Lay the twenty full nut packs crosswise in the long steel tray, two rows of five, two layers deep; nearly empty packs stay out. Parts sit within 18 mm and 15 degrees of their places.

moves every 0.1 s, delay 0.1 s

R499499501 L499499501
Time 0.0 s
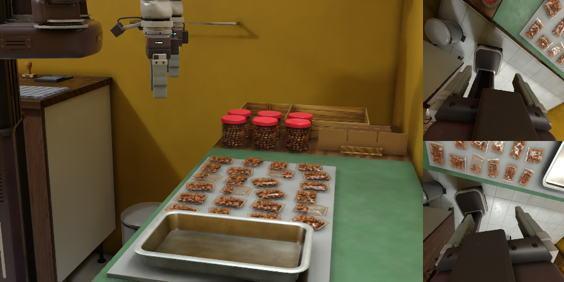C515 R472559547501600500516500401094e448438561 L473561634500600500516500401094e442443651

B499498504
B498491513
B495482527
B493473540
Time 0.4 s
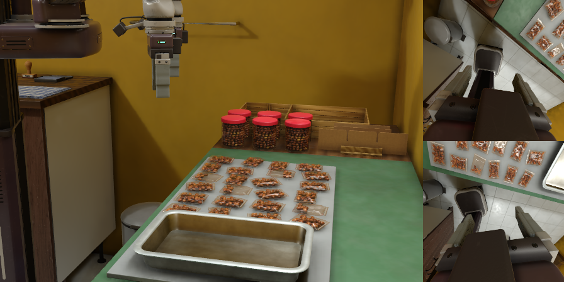C515 R474559547501600499519499402094e449438560 L473561634500600499519499402094e441443650

B491465552
B491459561
B490454569
B489452574
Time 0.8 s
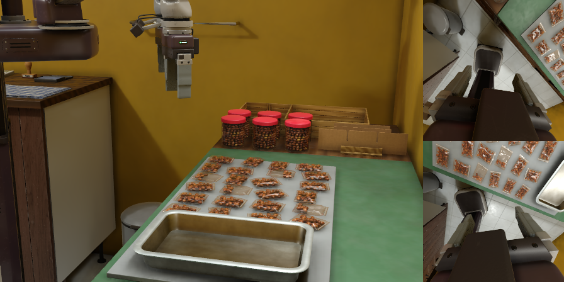C515 R485559546501600500534500406094e458438556 L470560632500600500535500406094e437443644

B489449577
B489449577
B489451573
B490455567
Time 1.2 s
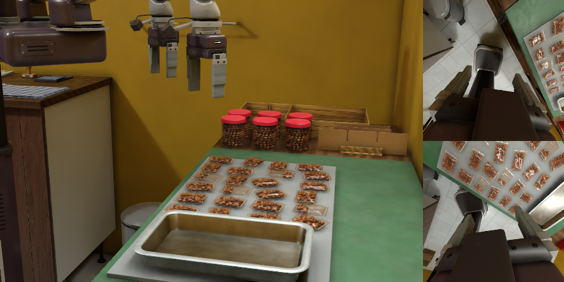C515 R502559548500600500557500418094e475438551 L467560628500600500557500418094e431443630

B491460560
B492468550
B494475539
B496484524
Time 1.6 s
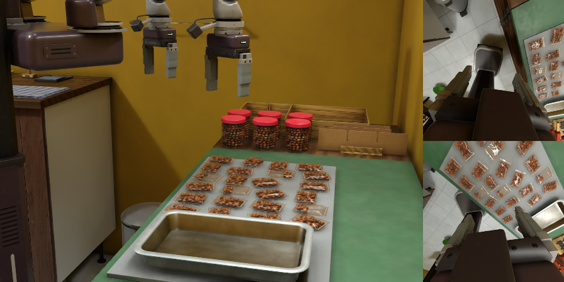C515 R512559552500600500568500427094e484438551 L465561625500600500568500427094e430443624

B498493511
hold
hold
hold
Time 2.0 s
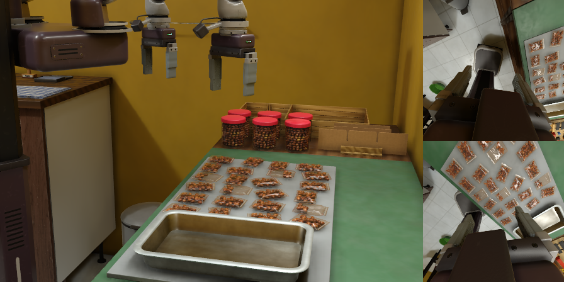C515 R514559553501600500570500429094e486438551 L465561626500600500570500429094e429443622

hold
hold
hold
hold
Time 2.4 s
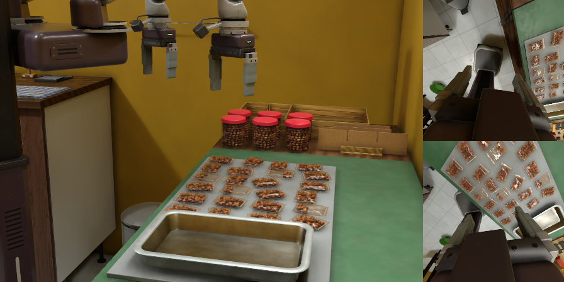C515 R514559553500600500570500429094e487438551 L465561625500600500570500429094e430443621

hold
R498500500 L498501500
R499505500e501506500 L499505500e500506500
R499512500e500514500 L499512500e500513500
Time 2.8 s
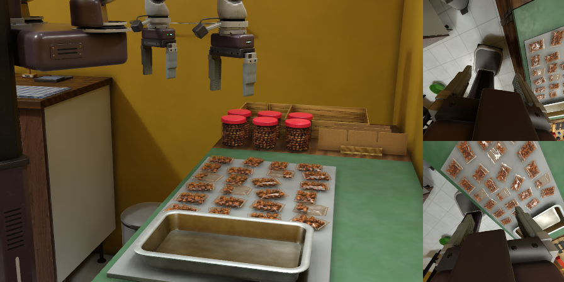C515 R514560553501600500570500429094e487439551 L465562625500600500570500429094e430444621

R499519500e500520500 L499519500e500520500
R499524500e502524500 L498525500e502524500
R499525500e504525500 L498525500e503525500
R498523500e502523500 L499523500e502523500
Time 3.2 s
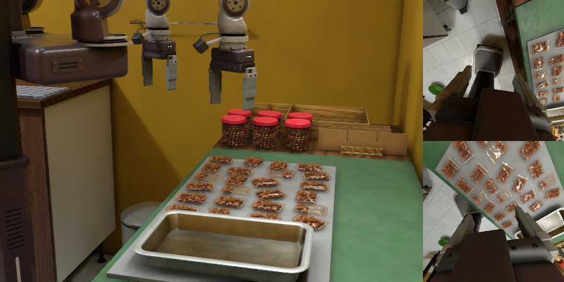C515 R514570553500600500570500429094e488449551 L465572625500600500570500429094e430454621

R498520500e500521500 L499520500e500521500
R498518500e499520500 L499519500e499521500
R499520500e500521500 L498520500e500522500
R499521500e501522500 L498521500e501522500
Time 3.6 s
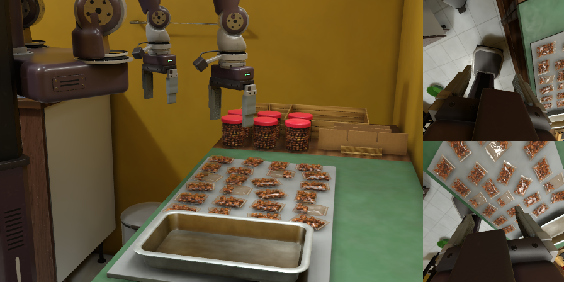C515 R514578553501600500570500429094e488455551 L465580625500600500570500429094e430461621

R499520500e500521500 L499521500e501521500
R499519500e499520500 L499520500e500521500
R498519500e499520500 L499519500e499521500
R498516500e497518500 L498516500e497518499
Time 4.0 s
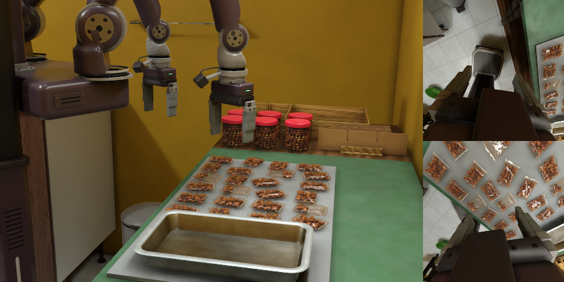C515 R514589553500600500570500429094e488467551 L465590625500600500570500429094e430472621

R499509500e495512499 L498509500e496512499
hold
hold
L499500500
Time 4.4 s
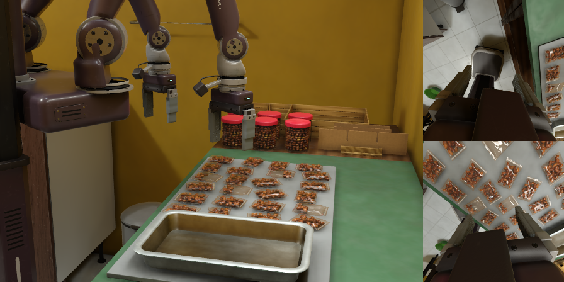C515 R514591553501600500570500429094e486470551 L465592625500600500570500429094e429475621

hold
hold
R496501496500499500481
R491503489500497500500
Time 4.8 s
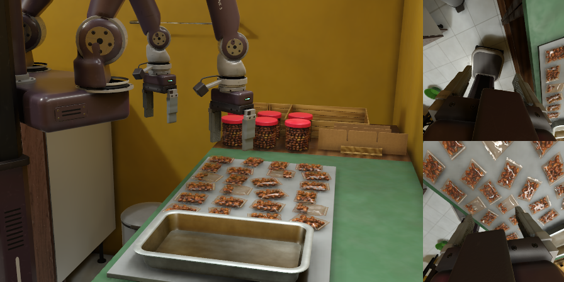C515 R514591553501600500570500429093e487470551 L465592625500600500570500429094e429475621

R483507474500493500500
R474512460500490500500
R467515450500487500500
R464517445500485500500
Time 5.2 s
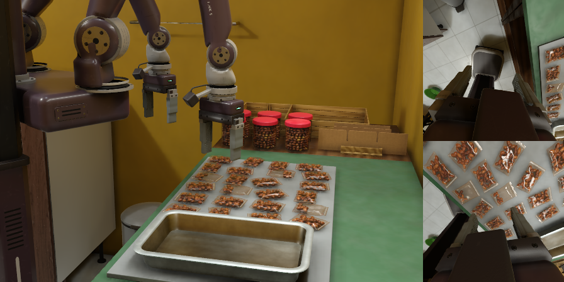C515 R506595540500600501578500437075e487471544 L465592625500600500570500429094e429475621

R464517445499485500500e488514455 Le501500500
R465516448499486500500e478516459 Le502500500
R470513457500489500500e475514468 Le502500500
R479508468500492500500e477511480 Le502500500
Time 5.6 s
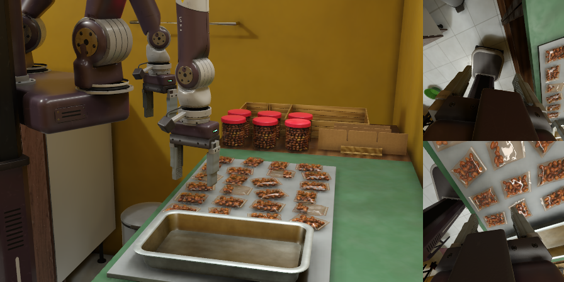C515 R491603518500600501589500455075e483476525 L465592625500600500570500429094e430475621

R486505481499495500500e487507488 Le502500500
R492502490499497500500
hold
hold
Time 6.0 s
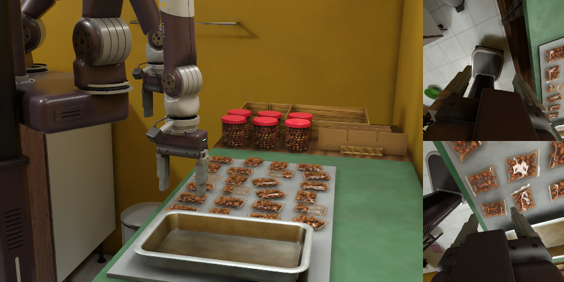C515 R487605511500600501592500461075e476480519 L465592625500600500570500429094e430475622

R499500500499500500500
hold
hold
hold
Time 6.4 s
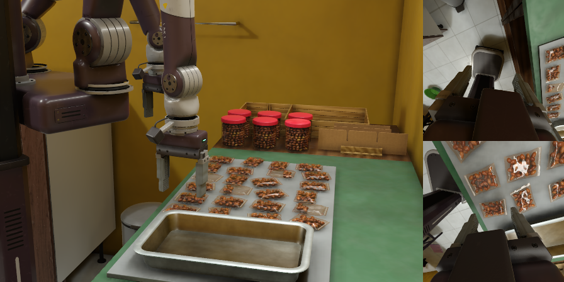C515 R487605510500600500592500461075e476480519 L465592625500600500570500429094e430475621

hold
hold
R498498501
hold
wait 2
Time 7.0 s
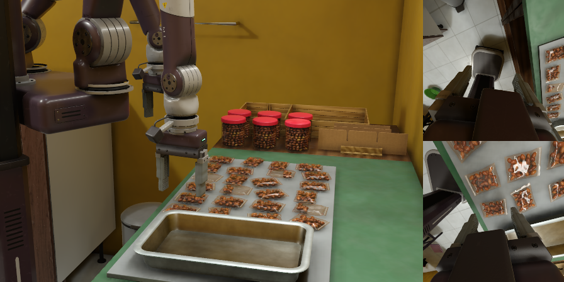C515 R487605511500600500592500461075e476479519 L465592625500600500570500429094e430475621

R499513500e504514497 Le501500500
R499526500e506526495 Le502500500
R499525500e504525497 Le501499500
R499516500e500517500 Le501500501
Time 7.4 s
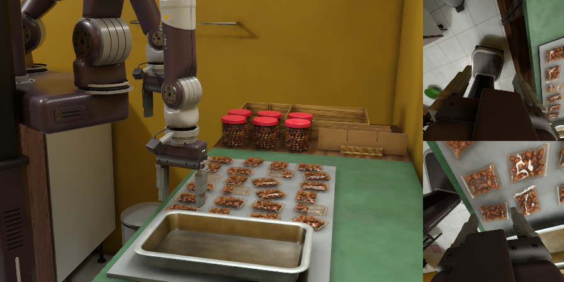C515 R487613510500600500592500461075e477487518 L465592625500600500570500429094e431474621

R499507501e499509501
hold
hold
R499499500500500500482
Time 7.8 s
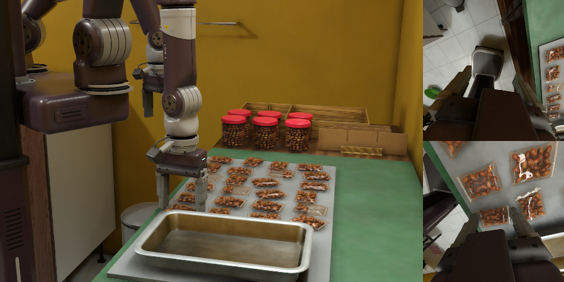C515 R487615511500600500592500461075e477489518 L465592625500600500570500429094e431474622

hold
hold
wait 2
R499500500500500500492
hold
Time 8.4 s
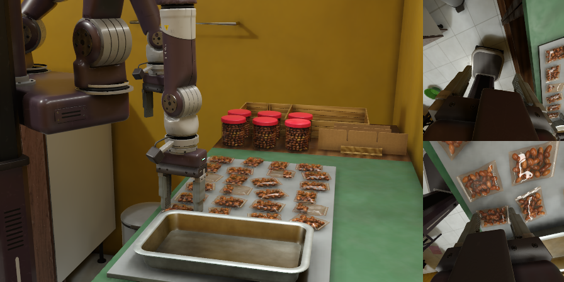C515 R487615511500600500592500461065e477489518 L465592625500600500570500429094e431474621

hold
R499490500500500500490
R499479499
R499472496500503500500
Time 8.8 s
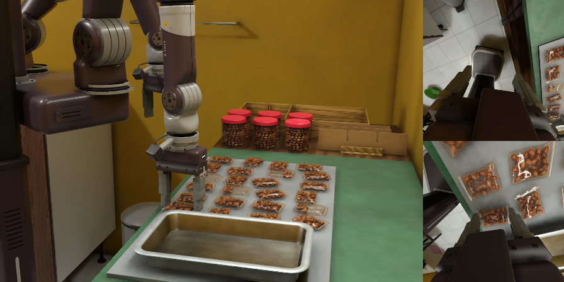C515 R487611510500600500592500461065e475486520 L465592625500600500570500429094e431474621

R499469491500508500500
R499471477500519500500
R499477463500530501500
R498487453500537501500
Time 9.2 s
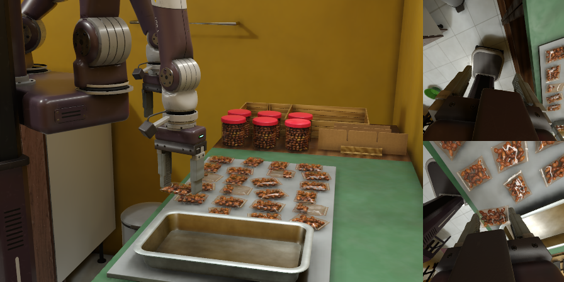C515 R486600504501600500583499444065e470479521 L465592625500600500570500429094e431474621

R497496448499541501500
R497500445498543500500
R497502446496542500500
R497504447493541501500
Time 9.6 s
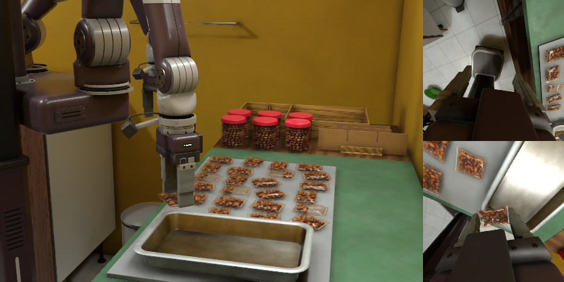C515 R486599482500600500537500407065e467480511 L465592625500600500570500429094e431474621

R497506450491539501500
R497506458491532500500
R498504468492525499500
R499502481494515499500
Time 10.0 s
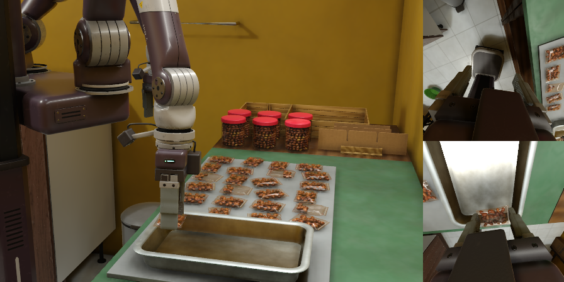C515 R485601463497599490487490401065e467486502 L465592625500600500570500429094e431474622

R499500491497507500500
R499499497499503500500
R499499499
hold
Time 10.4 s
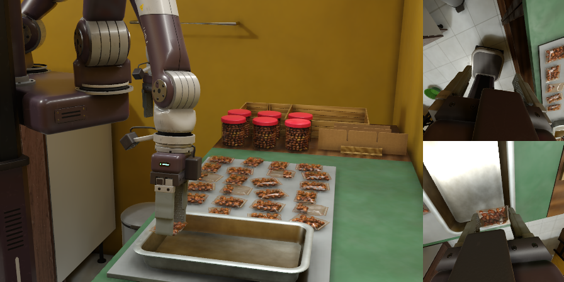C515 R485602459496599487476486404065e467488501 L465592625500600500570500429094e431474622

hold
hold
R499510502499501500500
R499520503
R499522502
